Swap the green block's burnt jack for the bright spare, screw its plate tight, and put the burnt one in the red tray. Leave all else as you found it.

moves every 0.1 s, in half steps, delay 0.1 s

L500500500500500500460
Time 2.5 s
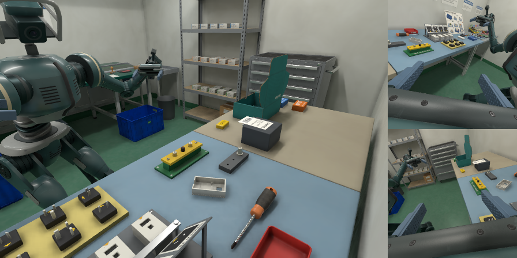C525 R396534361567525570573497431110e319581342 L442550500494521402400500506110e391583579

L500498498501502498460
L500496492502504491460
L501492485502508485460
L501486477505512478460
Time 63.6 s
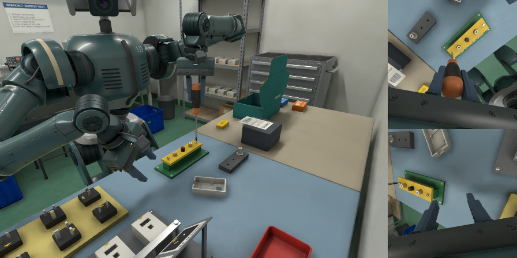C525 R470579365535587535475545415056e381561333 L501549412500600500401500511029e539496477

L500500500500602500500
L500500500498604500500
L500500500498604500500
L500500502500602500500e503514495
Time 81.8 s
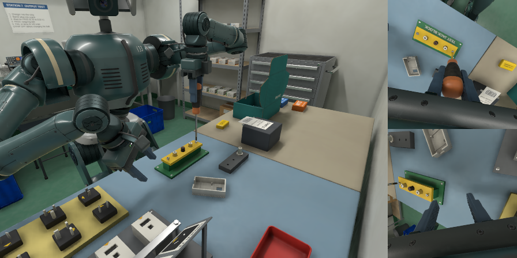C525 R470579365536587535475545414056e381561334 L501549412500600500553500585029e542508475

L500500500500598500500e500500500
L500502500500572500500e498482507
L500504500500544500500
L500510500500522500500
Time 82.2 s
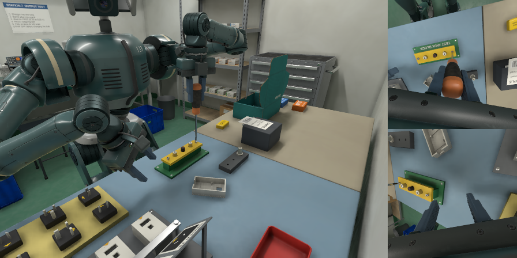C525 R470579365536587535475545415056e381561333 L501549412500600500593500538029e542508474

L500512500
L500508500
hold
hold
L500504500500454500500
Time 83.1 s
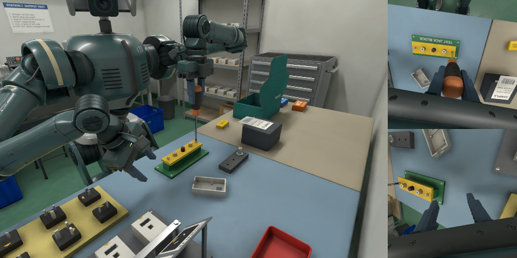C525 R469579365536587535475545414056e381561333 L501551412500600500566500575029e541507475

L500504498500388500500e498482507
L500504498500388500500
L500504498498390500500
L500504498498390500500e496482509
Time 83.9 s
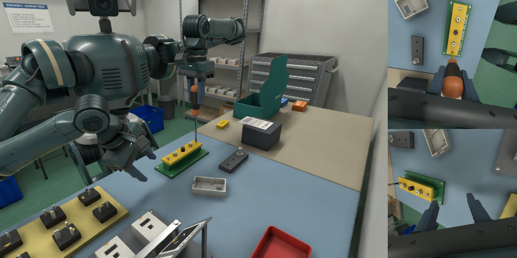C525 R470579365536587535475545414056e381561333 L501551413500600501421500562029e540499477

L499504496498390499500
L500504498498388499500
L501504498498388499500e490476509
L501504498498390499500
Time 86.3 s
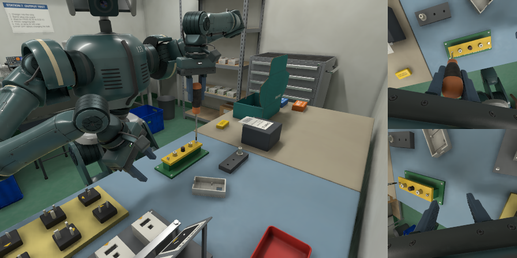C525 R470579364536587535475545415056e381561333 L501549412500600500404500473029e538493478

L500500500500604500500
L498500500500602500500
L500500500498602500500e506518499
L500500500498604500500
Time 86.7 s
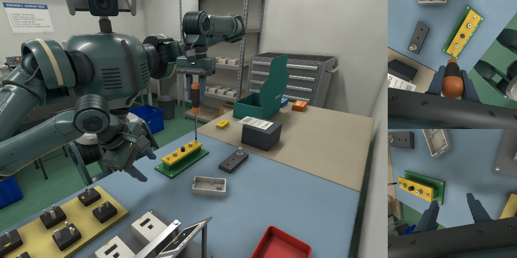C525 R470579364536587535475545415056e381561334 L501549412500600500412500547029e539498477

L500500502500602500500
L500500502500602500500
L500500500500604500500e505518495
L500500500500604500500
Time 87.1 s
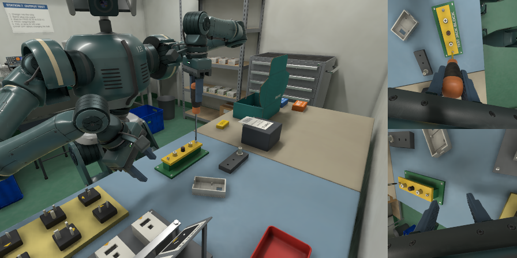C525 R470579365536587535475545415056e381561333 L501549412500600500469500595029e541502476

L500500500500602500500
L500500500498604500500e503516497
L500500500498602500500
L500500500500602498500
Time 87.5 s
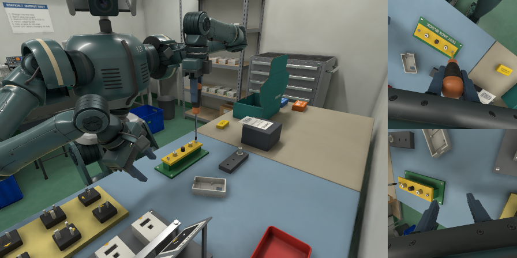C525 R470579364536587535475545415056e381561333 L501549412500600500545500589029e541506475

L500502500500598498500e503514497
L500504500500574500500
L500504502500546500500
L500508500500522500500
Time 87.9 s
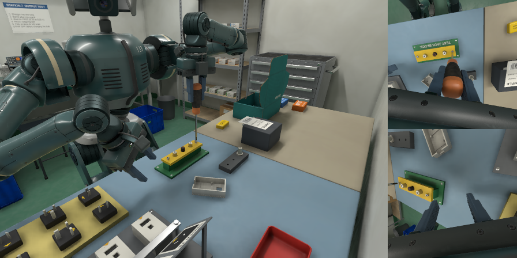C525 R470579365536587535475545415056e381561333 L501549412500600500591500541029e542509474

L500512500
L500510500
hold
hold
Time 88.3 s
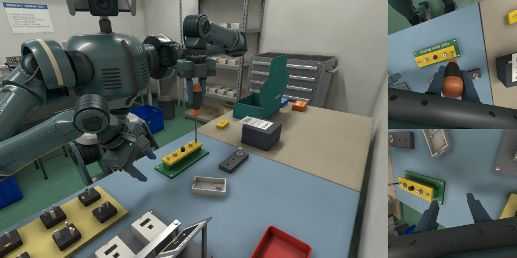C525 R470579365536587535475545414056e381561333 L501551412500600500595500532029e542511474

L500504500500454500500
L500504500500410500500
L500504500500392500500e498482507
L500504498500390500500
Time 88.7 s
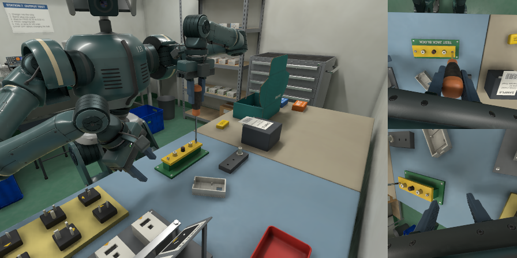C525 R470579365536587535475545414056e381561333 L501551412500600500573500568029e542510474

L500504498500390500500
L500504498500388500500
L500504498500388500500e496478507
L500504498500388500500
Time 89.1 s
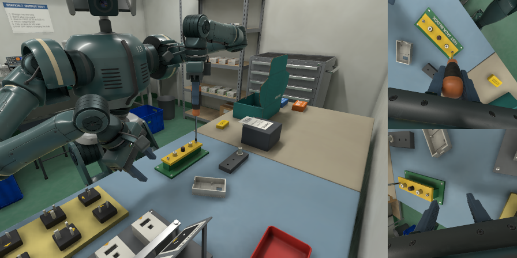C525 R470579365536587535475545414056e381561334 L501551412500600501501499600029e541506475

L500504498498388500500
L500504498498390500500
L500504498498390500500
L499504496498388500500e494478508
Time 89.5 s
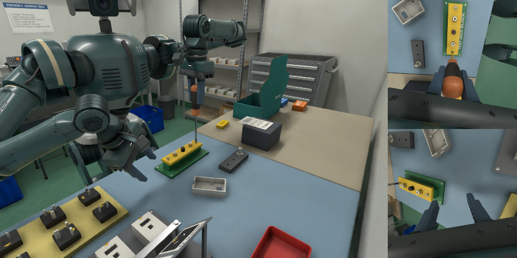C525 R470579365536587535475545414056e381561333 L501551413500600501436499577029e540502476

L501504498500388500500
L501504498500390498500
L501504498498388499500
L501504498498388499500
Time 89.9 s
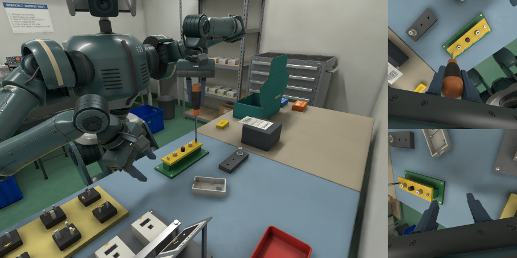C525 R470579365536587535475545414056e382561333 L501551412500600501400500506029e539497477

L501504498498390499500e491474506
L501504498500390498500
L501504498500388498500
L501504498500388498500
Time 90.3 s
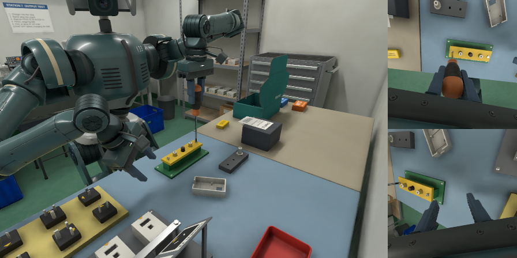C525 R470579365536587535475545414056e381561334 L501551412500600501435501424029e537492478

L501504498500390498500e487474505
L501504498500390498500
L501504498500390498500
L502504500498396499500
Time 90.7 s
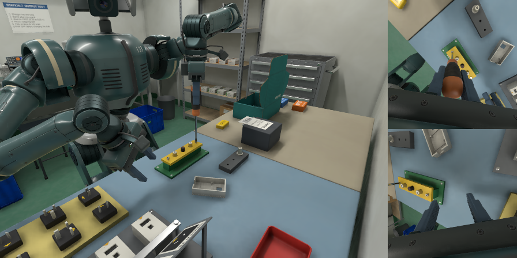C525 R469579365536587535475545415056e381561333 L501551412500600501511501401029e535487479

L502504500498434499500
hold
hold
hold
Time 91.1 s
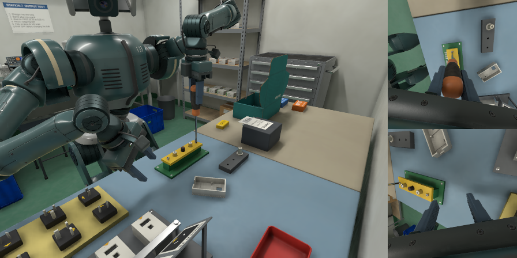C525 R470579365536587535475545414056e381561333 L501551413500600501547501412029e533484480

L501496498
R500500500500500502461 L502486500
R503500503499498502500 L503468503
R504500509494492501500 L507458513
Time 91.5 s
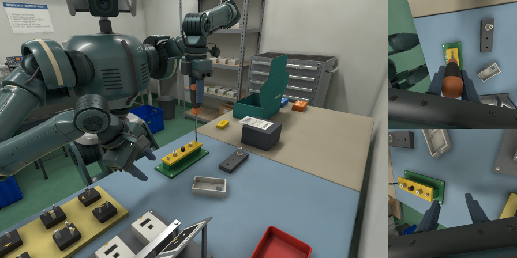C525 R470579365535587535474545414046e382561333 L502549412500600500548500412029e533484480

R506500517489484505500 L519460535e496490544
R510502524485478508500 L530466554e500500568
R513502530482476509500 L538472571e504514583
R512502532480474509500 L544478580e502524592
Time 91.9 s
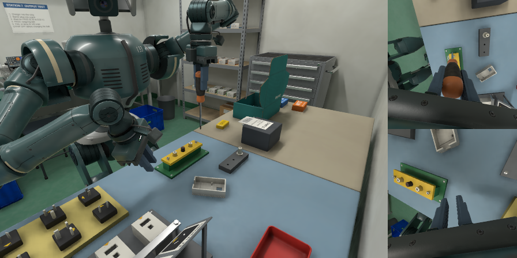C525 R471579369527591531484536408017e389561333 L506540421500600500548500412029e532482490

R512502530480472509500e563486497 L544482580
R512502530482472509500e560472493 L539484575
R514500532482472509500e562464493 L530486556
R513500530480472509500e565462496 L519492535
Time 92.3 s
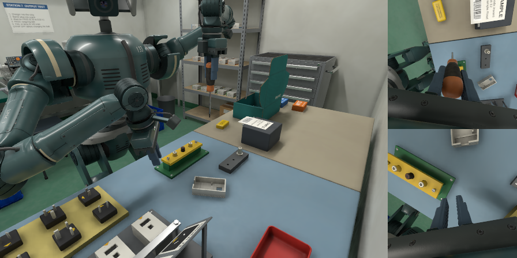C525 R474580376515597521502521402017e403558332 L516536437500600500548500412029e532488509

R513502528480472509500e564460501 L510496514
R513502528482472509500e561460504
R513500528482474509500e559458506 L500500500
R513500528483474508500e556458509
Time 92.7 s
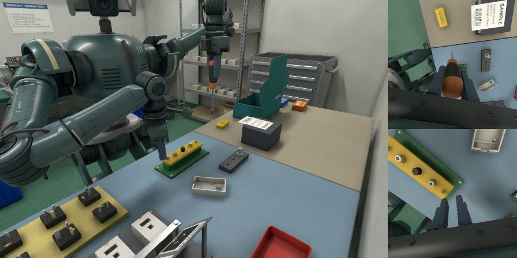C525 R477580382505600508521507403017e417550332 L517536440500600500548500412029e532491514

R509500520487480505500e541466508
R505500513493488504500e526474506
hold
hold
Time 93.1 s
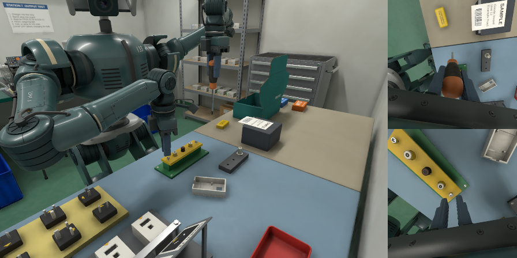C525 R479580386500600500534500406017e427542334 L517536440500600500548500412029e532491514

R500500500500500500500
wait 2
R500506500
R500514500e500492498
R498522500e497486495
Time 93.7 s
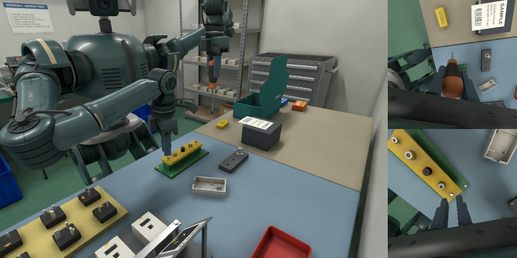C525 R479580386500600500534500406017e427542334 L517536441500600500548500412029e532491514

R498524500e497492497
R499520502
R500514500
hold
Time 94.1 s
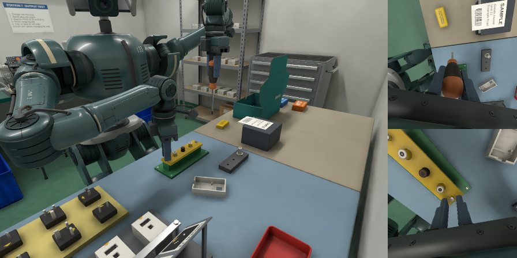C525 R479585386500600500534500406017e426540333 L517536441500600500548500412029e532491514

hold
R500500502500500500483
hold
hold
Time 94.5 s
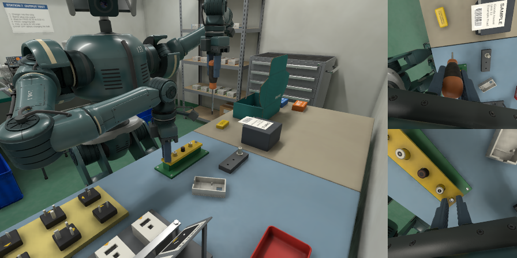C525 R479586386500600500534500406013e426541333 L517536440500600500548500412029e532491514

hold
hold
hold
R500500500500496500500
R500500500500490500500
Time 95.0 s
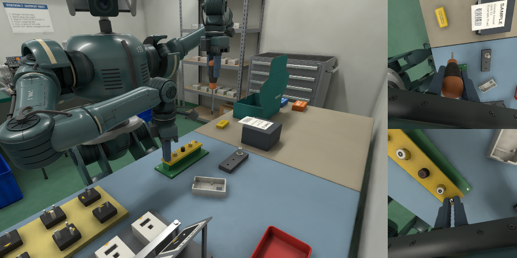C525 R479586386500600500534500406008e426541333 L517536440500600500548500412029e532491514

R500498500500480500500
R501498498500472500500
R502494500500472500500
R502488500500478500500
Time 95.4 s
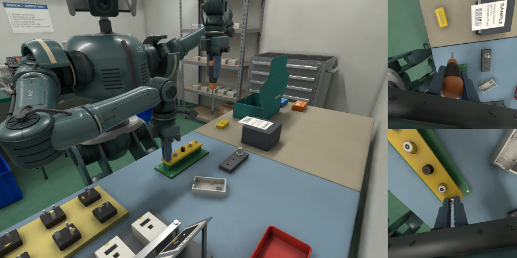C525 R479586386499600500546500411008e427540333 L517536440500600500548500412029e532491514

R504478499500486500500
R512474499
R533478502500502500500
R556486503500508500500
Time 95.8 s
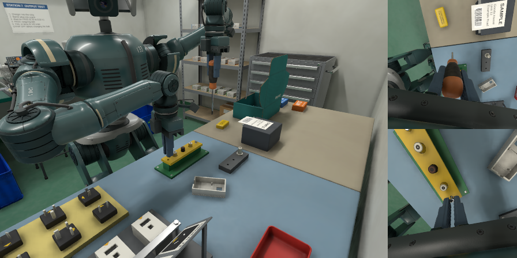C525 R481581386500600500556500417008e428538333 L517536440500600500548500412029e532491514

R581496503500514498500
R597504503500516498500
R604508503500516498500
R604510503500516498500
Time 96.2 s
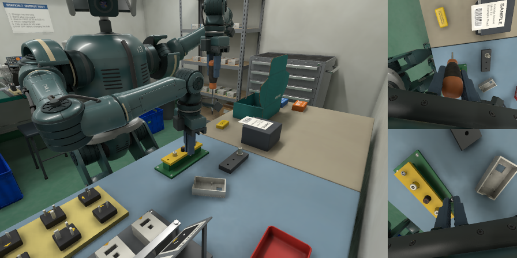C525 R499580387499600500547501412008e439536340 L517536440500600500548500412029e532491514

R602510504500516498500
R596510503500516498500
R579514503498514499500
R558516502498510499500
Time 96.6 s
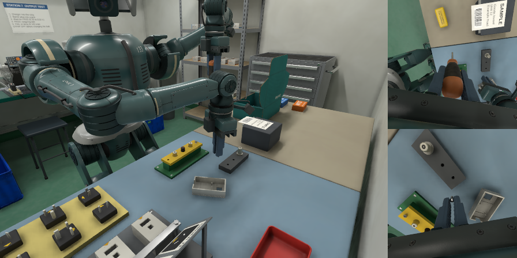C525 R520582388499600500537501407008e452534353 L517536440500600500548500412029e532491514

R533516500
R512514499
hold
hold
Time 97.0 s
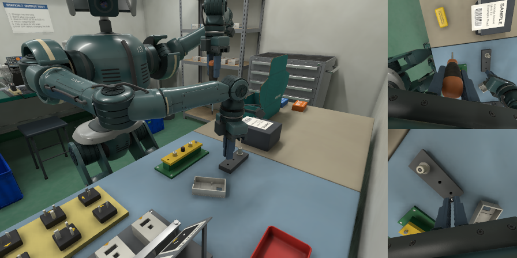C525 R526585388500600500534500406008e457535360 L517536440500600500548500412029e532491514

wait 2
R500508502
R501516504
R499518504
R498518500
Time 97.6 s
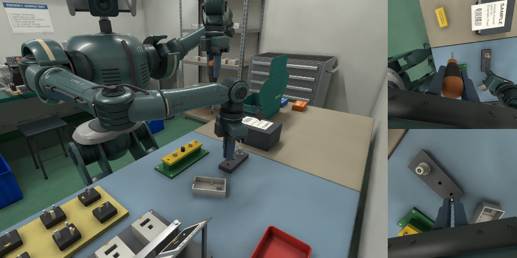C525 R526587388500600500534500406008e457536360 L517536440500600500548500412029e532491514

R500518500
R500516500
R500510500
R500504500
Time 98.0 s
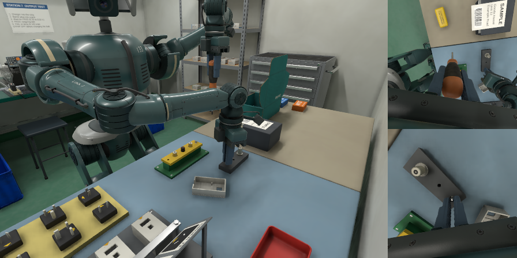C525 R526591388500600500534500406008e457537360 L517536440500600500548500412029e532491514

hold
hold
R500502500
R500504500
R500504500
